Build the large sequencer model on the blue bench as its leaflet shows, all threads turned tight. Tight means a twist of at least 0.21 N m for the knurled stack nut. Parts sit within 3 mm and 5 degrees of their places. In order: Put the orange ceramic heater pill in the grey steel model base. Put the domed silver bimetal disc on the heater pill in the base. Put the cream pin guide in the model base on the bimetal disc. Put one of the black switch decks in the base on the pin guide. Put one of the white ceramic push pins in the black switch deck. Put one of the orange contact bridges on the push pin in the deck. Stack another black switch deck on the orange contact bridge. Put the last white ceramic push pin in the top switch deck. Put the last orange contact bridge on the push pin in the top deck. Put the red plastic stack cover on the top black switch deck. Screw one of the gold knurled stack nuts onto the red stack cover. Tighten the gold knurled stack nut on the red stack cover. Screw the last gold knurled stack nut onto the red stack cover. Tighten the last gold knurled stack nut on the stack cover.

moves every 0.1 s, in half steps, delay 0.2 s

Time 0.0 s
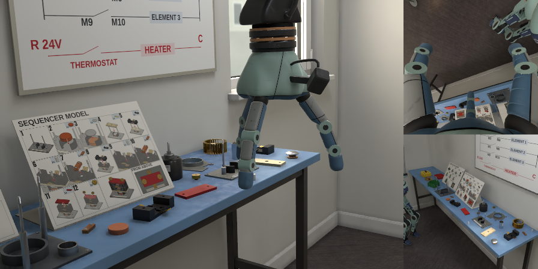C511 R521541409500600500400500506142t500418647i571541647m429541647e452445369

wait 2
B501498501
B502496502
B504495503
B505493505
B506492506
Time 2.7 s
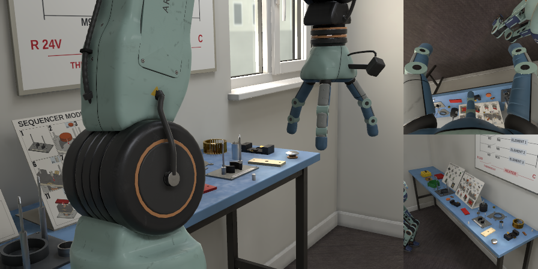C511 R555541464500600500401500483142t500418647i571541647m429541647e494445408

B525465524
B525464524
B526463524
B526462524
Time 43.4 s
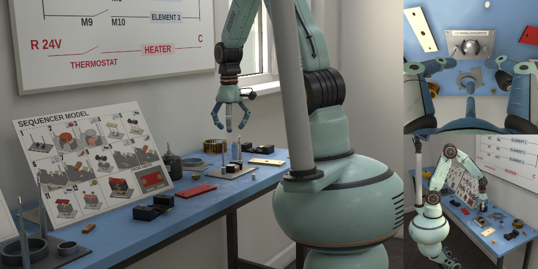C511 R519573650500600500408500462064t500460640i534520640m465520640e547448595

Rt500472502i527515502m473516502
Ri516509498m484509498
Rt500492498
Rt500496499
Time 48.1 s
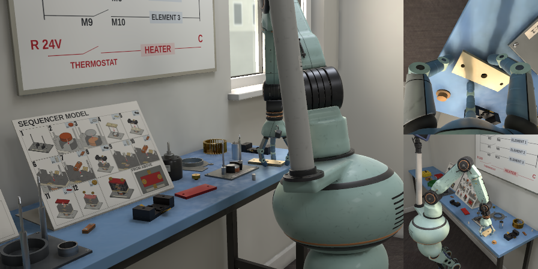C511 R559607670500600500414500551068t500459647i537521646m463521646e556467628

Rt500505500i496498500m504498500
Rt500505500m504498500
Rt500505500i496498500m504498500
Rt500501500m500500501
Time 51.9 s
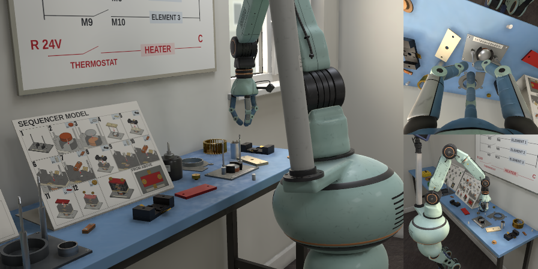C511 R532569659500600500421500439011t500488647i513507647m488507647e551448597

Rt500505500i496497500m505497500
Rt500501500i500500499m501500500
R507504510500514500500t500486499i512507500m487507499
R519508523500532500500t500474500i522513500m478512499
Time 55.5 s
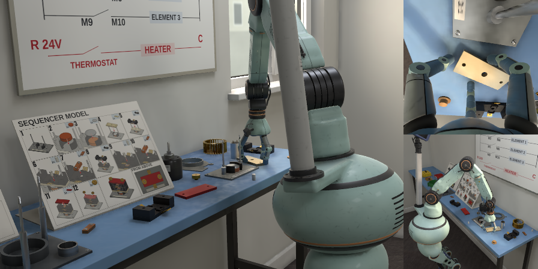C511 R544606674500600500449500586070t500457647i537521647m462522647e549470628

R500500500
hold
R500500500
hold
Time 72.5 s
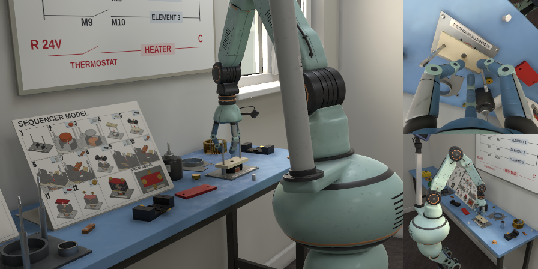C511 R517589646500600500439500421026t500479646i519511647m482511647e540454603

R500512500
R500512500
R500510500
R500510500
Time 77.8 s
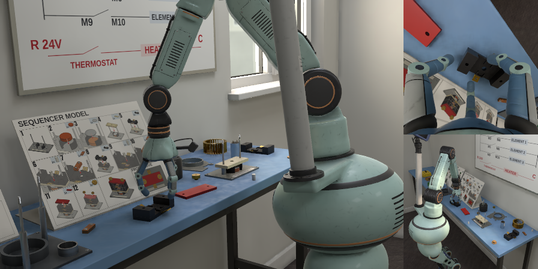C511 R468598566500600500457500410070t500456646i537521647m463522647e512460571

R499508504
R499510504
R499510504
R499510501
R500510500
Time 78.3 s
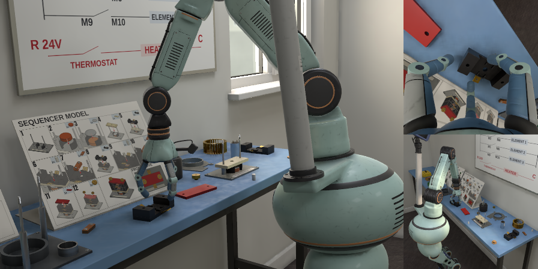C511 R468600567500600500457500410070t500456646i537521647m463522647e510461571

R500510500
R500512500
R500512500
R500510500
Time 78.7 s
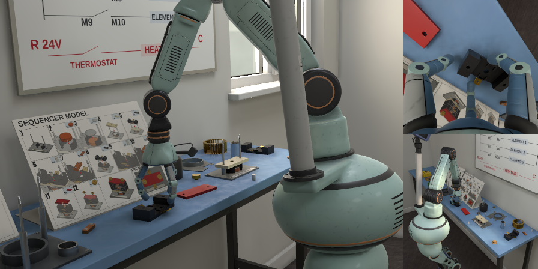C511 R467602567500600500457500410070t500456646i537521647m463522647e509463571

R500510500
R500510500
R500510500
R500512500
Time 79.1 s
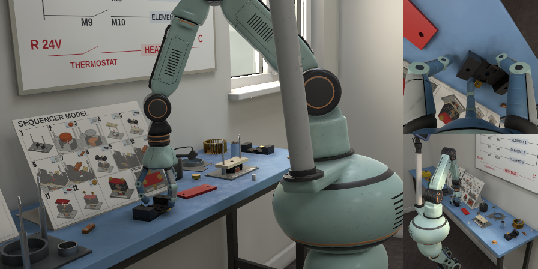C511 R467604567500600500457500410070t500456646i537521647m463522647e507464571

R500512500
R500510500
R500510500
R500510500
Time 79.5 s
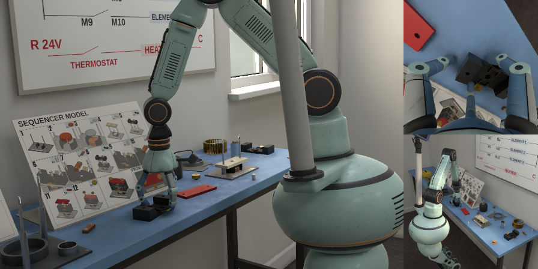C511 R467607567500600500457500410070t500456646i537521647m463522647e505466572

R500500500
hold
R500500500
hold
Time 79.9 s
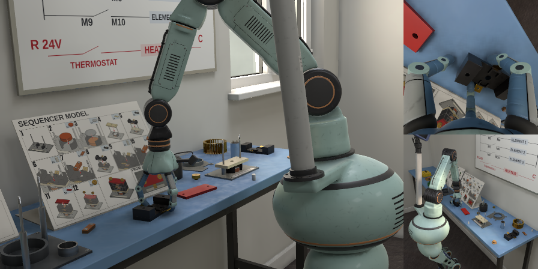C511 R467607567500600500456500410071t500456646i538522646m462522647e505466572

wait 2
R500504500t500505500i496498500m504498500
R500506500
R500506500500502500500t500505500m504498500
Rt500505500i496498500m504498500
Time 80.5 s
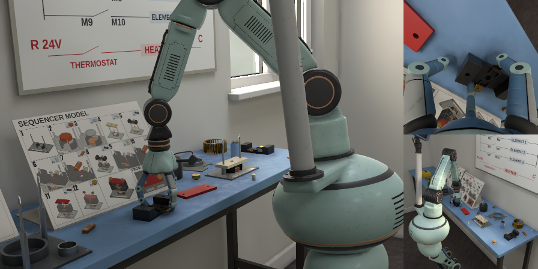C511 R467607567500600500457500410069t500459646i538521646m463521647e505466572

R501506501500500500500t500505500i495498500m504498500
Rt500505500i500501500m504498500
Rt500505500m504498500
Rm504497500
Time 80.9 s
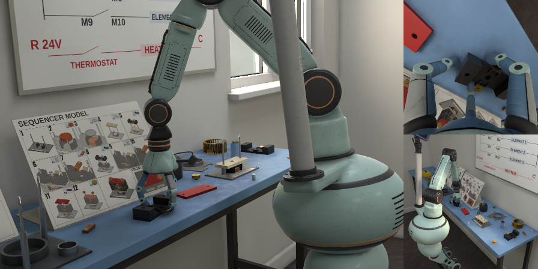C511 R467607567500600499456499410061t500465646i536520646m465520647e505466572

Rt500504500m504497500
Rt500504500m499500500
Rt500504500m499500500
Rt500504500
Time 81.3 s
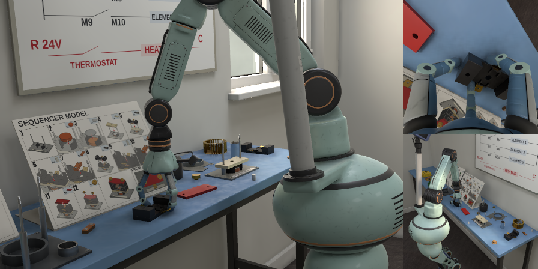C511 R467607567500600500456499410057t500471646i536521646m467519646e505466572

Rt500504500
Rt500504500
Rt500504500
Rt500502499i497498500m503498499
Rt500508497i489493498m512493497
Rt500513494i481488495m519489494
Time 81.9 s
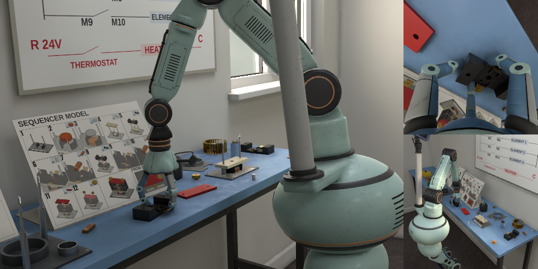C511 R468607567500600500456500410054t500475646i536521646m467519646e505466572

Rt500514494i480488494m519489493
Rm518490494
hold
Rt500512495
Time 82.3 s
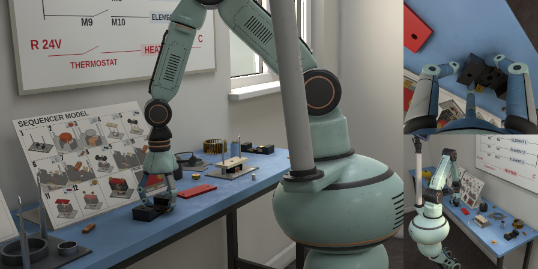C511 R467607567500600499456499410046t500478645i533519645m471517645e505466572

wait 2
R499500501
R499496501
R500492500
R500486500
R500480500
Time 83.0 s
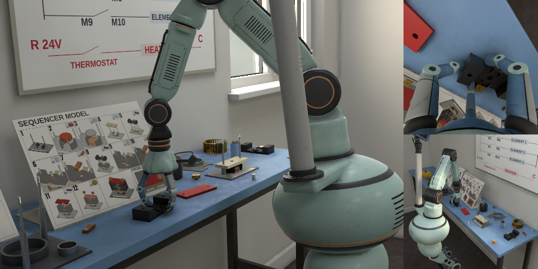C511 R467606567500600500456500410046t500478645i533518645m470517646e506465572

R501474501
R506458505
R510440515500502500500
R524430536i481491494m518490493
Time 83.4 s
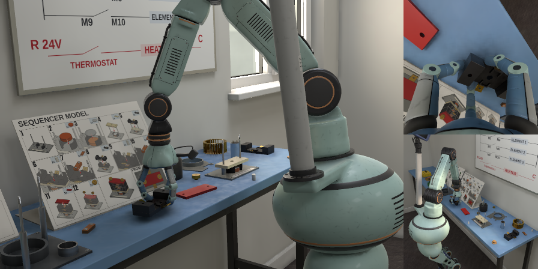C511 R468600568500600500456500410046t500478645i533519646m470517646e510461572

R539428558497504500500
R549438576497506500500
R556448586
R559458589500506500500
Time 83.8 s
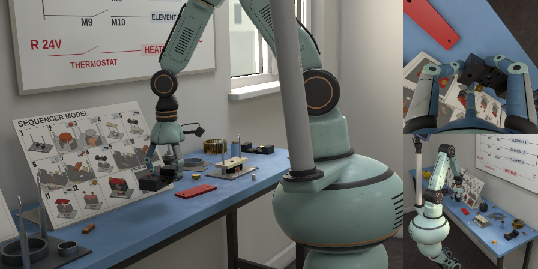C511 R475585580499600499453499412046t500478645i533519646m470517646e526452576

R561464593500508500500
R564470596499506499500
R564474599499506499500
R562478597500506500500
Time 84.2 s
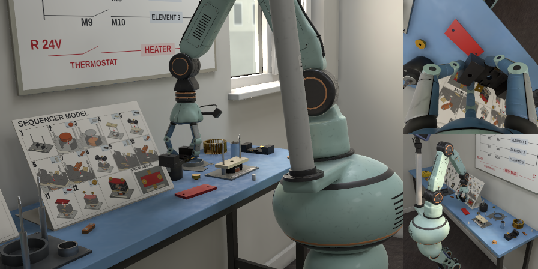C511 R488577599499600498450497414046t500478645i533519646m470517646e539447580

R562480597500506500500
R565482597500508500500
R564482599500508500500
R565482600500506500500
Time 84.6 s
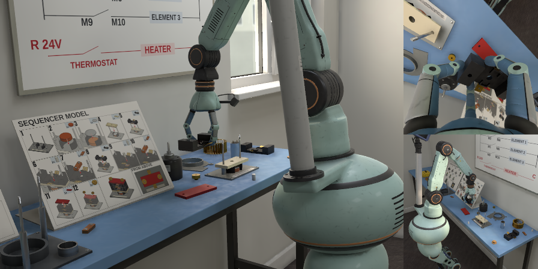C511 R502573620497600496445496416046t500478645i533519646m470517646e546445583

R564486599499504499500
R564488599499506499500
R564492599501506499500
R558502590501504499500t500511496
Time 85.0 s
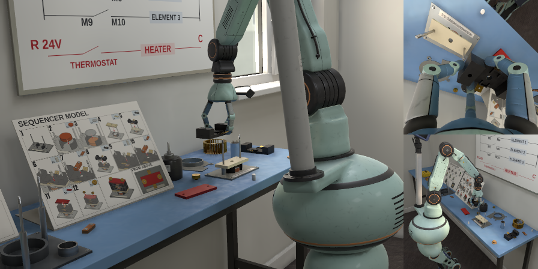C511 R515569641497600495442494419046t500478645i533519646m470517646e548446590

R549512576
R534524554500502500500
R518528531
R507520513
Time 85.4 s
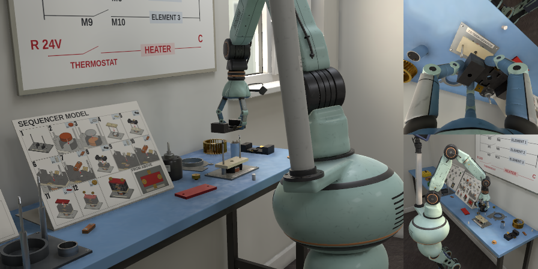C511 R526572658496600495440493420046t500478645i533519646m470516646e548450600

R503506503
hold
hold
hold
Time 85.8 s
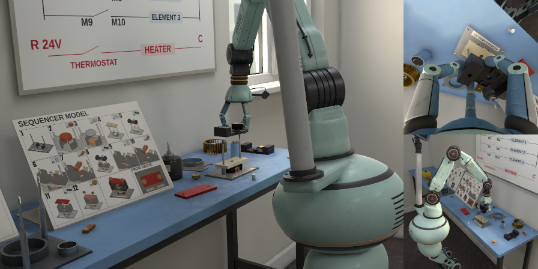C511 R527574659497600495440494420046t500478645i533519646m470516646e548451602

R497502500503500500500
R496506502504500498500
R497508500504498498500
R499508501
R499508501501500499500
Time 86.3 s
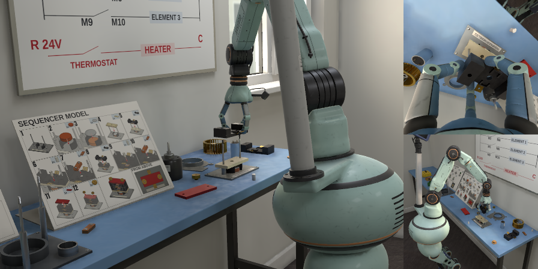C511 R526575660497600497440496420046t500478645i533519646m470516646e547451602

R500508500
R500508500
R500508500
Ri482490494m519492493
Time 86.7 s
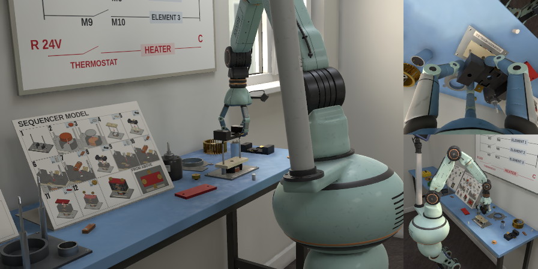C511 R526577660498600498440498420046t500478645i533519645m470516646e547452603

hold
hold
R501492499
R501484499
R500482500
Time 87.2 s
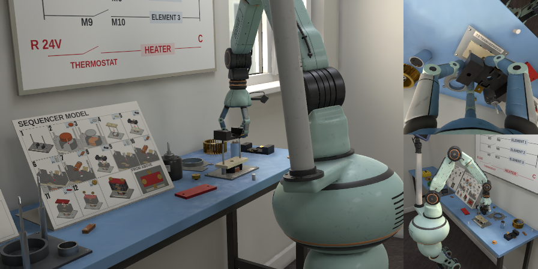C511 R526577660498600498440497420046t500478646i533519645m470516646e547452603

R500482500
R500488500
hold
hold
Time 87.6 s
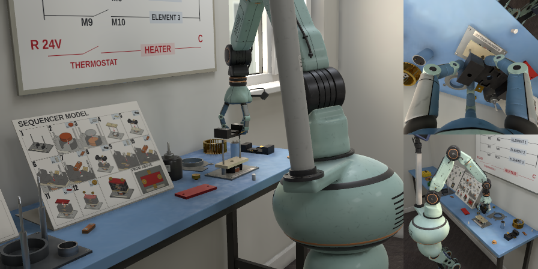C511 R526574660498600498440498420046t500478646i533518645m471517646e548451601

hold
R499502501
R499506501
R499508499500502500500
R499508499501502499500
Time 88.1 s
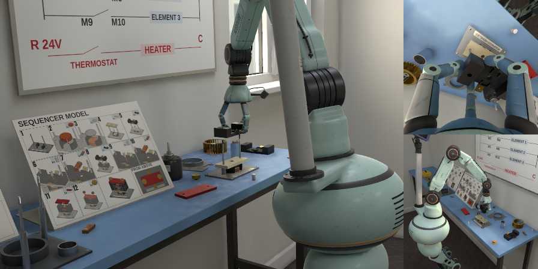C511 R526575660498600498440498420046t500478646i533518645m471517646e547451602

R500508500
R500508500
R500508500
R500508500
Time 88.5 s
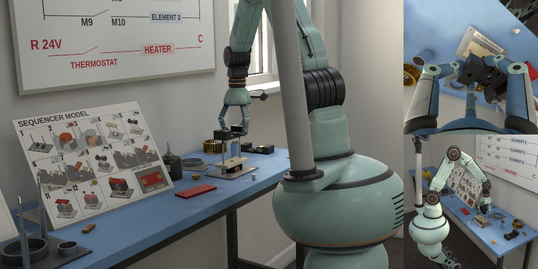C511 R526577660499600499440499420046t500478646i533518645m471517646e547452603

hold
Ri480492494m518490493
hold
hold
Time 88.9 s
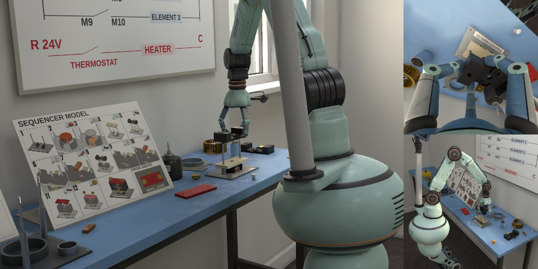C511 R526578660499600499440499420046t500478646i533518646m471517646e546452603

R500518500
R500536500
R500544500
R500546500
R499556499
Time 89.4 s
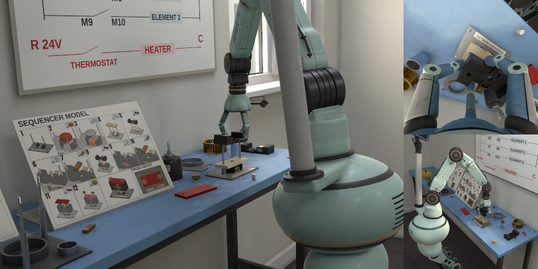C511 R526583660499600499440498420044t500479645i533518645m471515645e545454607

R497560500t500508497m518495495
R497546500
R497536497t500507497i478495494m517496495
R497522500
